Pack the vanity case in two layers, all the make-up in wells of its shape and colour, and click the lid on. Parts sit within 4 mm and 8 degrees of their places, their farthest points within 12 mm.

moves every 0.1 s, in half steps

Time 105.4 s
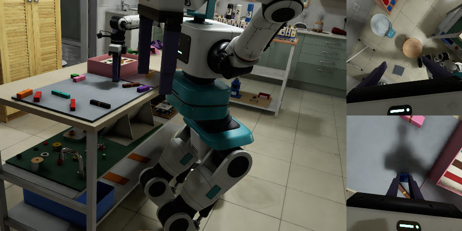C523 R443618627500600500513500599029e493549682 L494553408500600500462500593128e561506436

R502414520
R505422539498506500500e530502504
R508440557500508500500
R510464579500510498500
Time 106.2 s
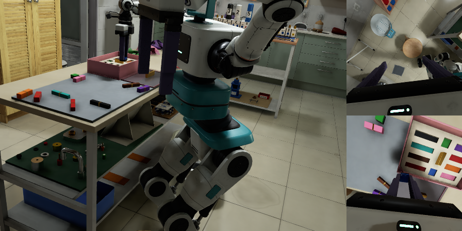C523 R447601660500600499528501596029e516546683 L494553408500600500462500593128e561505436

R513498609502514500500
R514498603502512500500
R513502593502512500500
R510512575502510500500
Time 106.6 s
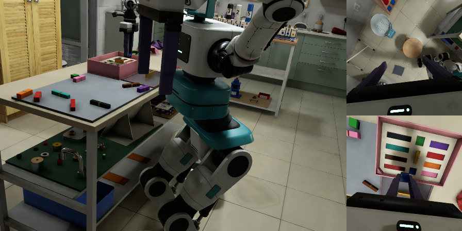C523 R450601682500600499537501593029e524546682 L494553408500600500462500593128e561505436

R508522557502508500500
R503534536502506500500e502510500
R500540520
R499534508
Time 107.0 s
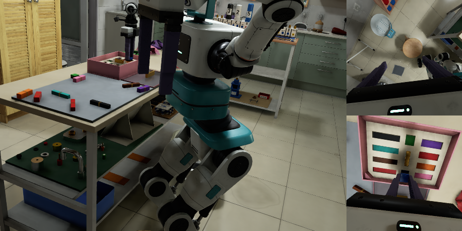C523 R451609689500600500540500592029e525547682 L494553408500600500462500593128e561506436

R502522502
R500512500
R498508500
hold
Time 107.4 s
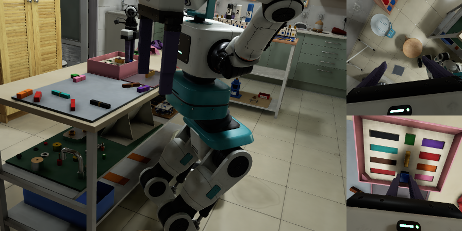C523 R451612689500600500540500592029e526547682 L494553408500600500462500593128e561505436

R500500500
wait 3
R500506500
R500512500
R500516500
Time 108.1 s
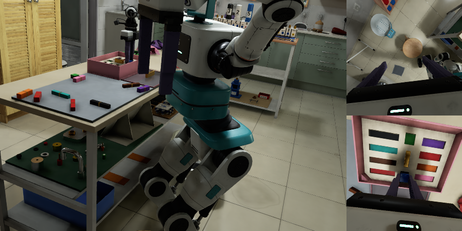C523 R451613689500600500540500592029e526547682 L494553408500600500462500593128e561505436

R500516500
R500514500
R500510500500500500510
R500504500500500500507
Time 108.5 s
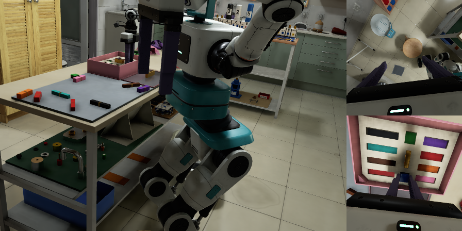C523 R451616689500600500540500592029e526547682 L494553408500600500462500593128e561505436

hold
hold
hold
hold
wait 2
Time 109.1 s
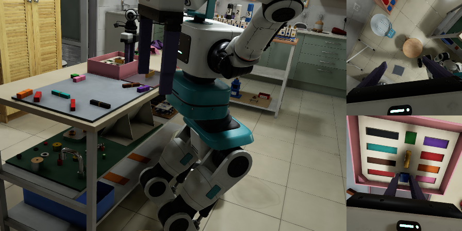C523 R451616689500600500540500592036e526547682 L494553408500600500462500593128e561505436

R500478500
R496454498
R487444489e484498503
R474448478500502500508
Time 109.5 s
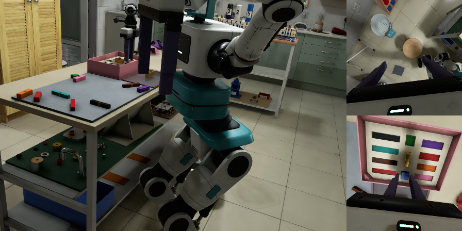C523 R449608688500600500540500592036e524547682 L494553408500600500462500593128e561506436

R453466464500504500500
R436484449500506498500
R423498438500506498500
R415502433500508500500e408514501
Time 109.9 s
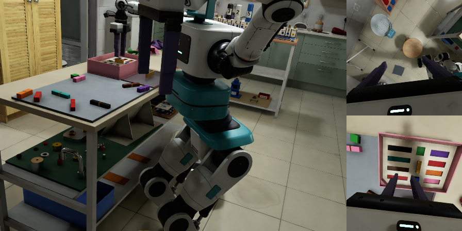C523 R436603677501600500544500590044e510546684 L494553408500600500462500593128e561506436

R413504431500508502500e408524497
R413504431500506502500
R413502431500506502500
R415504431500508500500
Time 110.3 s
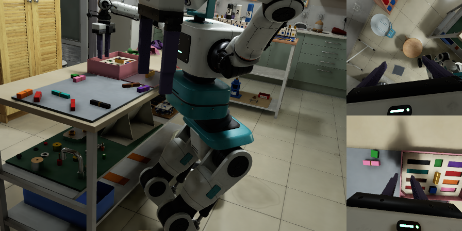C523 R417604662500600500549500587044e488551681 L494553408500600500462500593128e561505436

R413504431500508500500
R415504433502506500500
R421508438502506502500
R430514446500506502500
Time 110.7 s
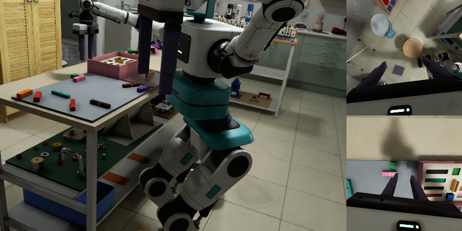C523 R399605648501600500553499585044e467557671 L494553408500600500462500593128e561505436

R447526458500504502500
R460536469500502502500
R475546482500502502500
R485548489
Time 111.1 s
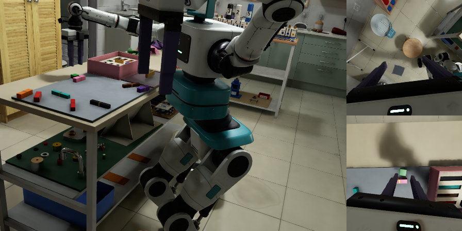C523 R390612640500600500556500583044e459561665 L494553408500600500462500593128e561505436

R494538496
R498524498
R500514500
hold
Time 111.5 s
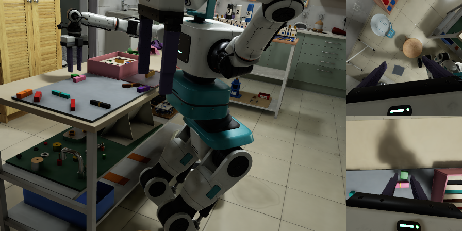C523 R389619640500600500556500583044e459562665 L494553408500600500462500593128e561505436

R500502500
hold
hold
R502516500500498500500
R502532500500496500500
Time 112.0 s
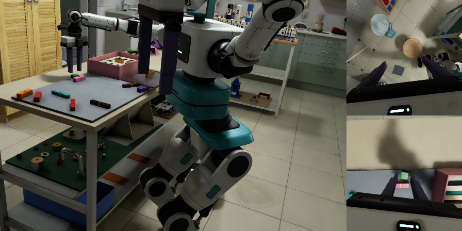C523 R389620640500600500555500583044e459562665 L494553408500600500462500593128e561505436

R500532500
R500524500
R500512500
hold
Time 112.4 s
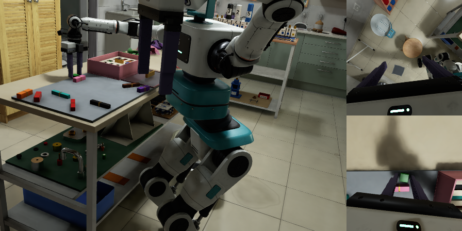C523 R389625640500600500554500584044e459563665 L494553408500600500462500593128e561505436

hold
R500500500500500500482
hold
hold
hold
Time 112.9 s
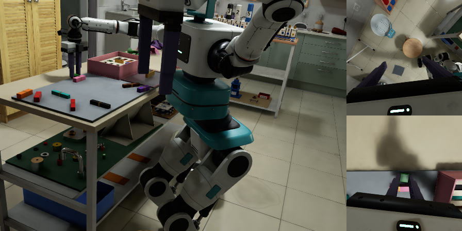C523 R389625640500600500554500584030e460563665 L494553408500600500462500593128e561505436

hold
hold
R500500500500500500496
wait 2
R500478500
R500454502
R503428508
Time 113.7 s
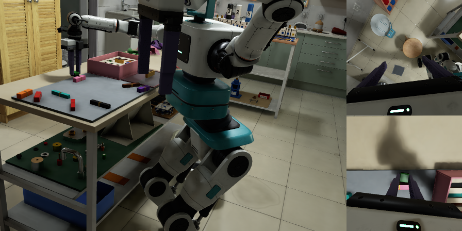C523 R389621640500600500554500584029e459562665 L494553408500600500462500593128e561505436

R509416517500498500500
R518424531
R526442546500496498500
R535462565500494498500
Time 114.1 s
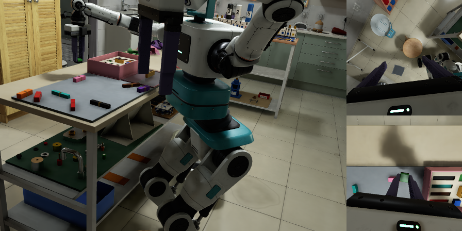C523 R393605646500600500552500585029e462559668 L494553408500600500462500593128e561505436

R542480580500494500500
R547490588500494500500
R549494592500494500500
R551496594502494498500
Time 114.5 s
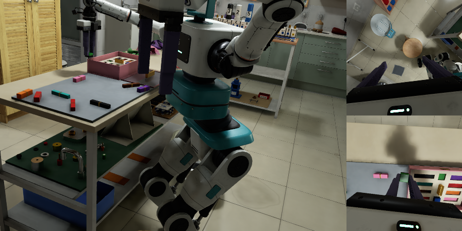C523 R402601665499600499548501588029e474555676 L494553408500600500462500593128e561505436

R551498596502494498500
R551498596500494500500e554490524
R551498592500494500500
R545498584500494500500
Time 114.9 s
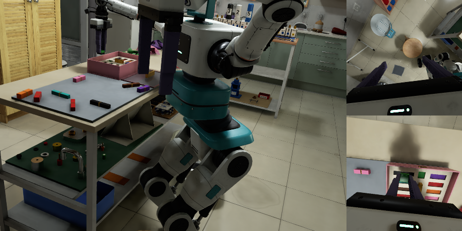C523 R414601686500600500544500590029e486552681 L494553408500600500462500593128e561506436

R540502575502494500500
R531512559502496500500
R523524544
R514534527500498498500
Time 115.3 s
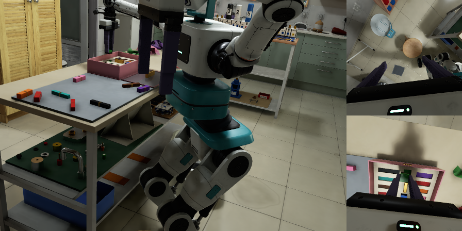C523 R421604699500600500541500591029e493550682 L494553408500600500462500593128e561505436

R509540517500498500500
R504532506
R500520500
R500512500
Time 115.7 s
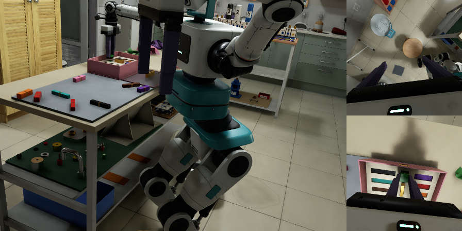C523 R422610701500600500540500591029e494550683 L494553408500600500462500593128e561505436

R500508500
hold
R500500500
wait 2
R500506500
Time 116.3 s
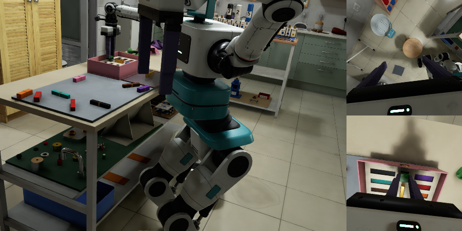C523 R422611701500600500540500591029e495550683 L494553408500600500462500593128e561505436

R500512500
R500516500
R500516500
R500512500
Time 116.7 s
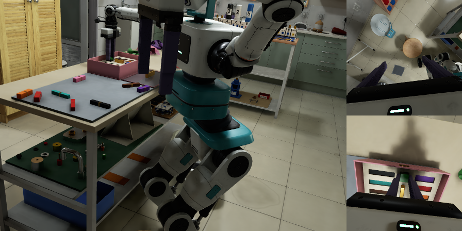C523 R422615701500600500540500591029e495550683 L494553408500600500462500593128e561505436

R500508500500500500510
R500506500500500500507
hold
hold
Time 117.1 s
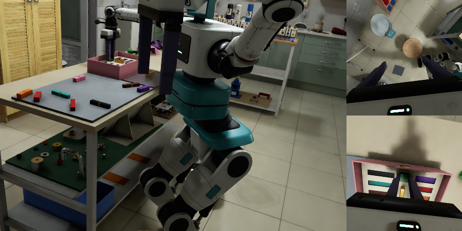C523 R422616701500600500541500591029e495550683 L494553408500600500462500593128e561505436

hold
hold
hold
hold
R500478500
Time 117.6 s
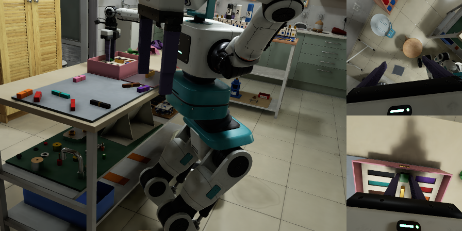C523 R422615701500600500540500591036e495550683 L494553408500600500462500593128e561505436

R500454496
R501444484
R505448468500500500495
R506466446e508502503
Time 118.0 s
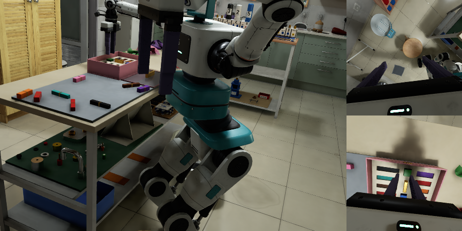C523 R423604696499600500541500591036e495549683 L494553408500600500462500593128e561505436

R508482424e514506503
R509496406
R512502397
R513504393
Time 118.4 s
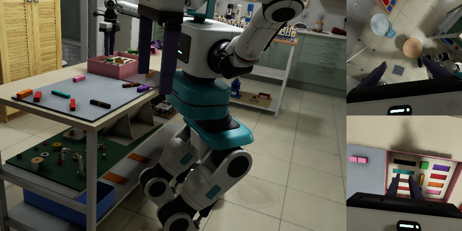C523 R425603676499600501540499591031e499549683 L494553408500600500462500593128e561505436

R511504391
R511504391498502500500
R511504391
R513504393
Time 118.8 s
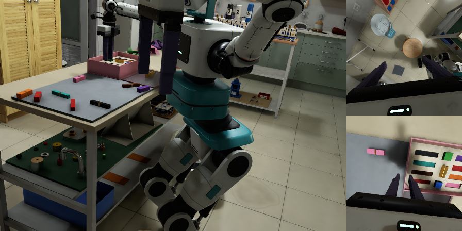C523 R427604652499600501541499591031e496549683 L494553408500600500462500593128e561505436

R513504393
R513504393
R511504392
R511504392498500498500
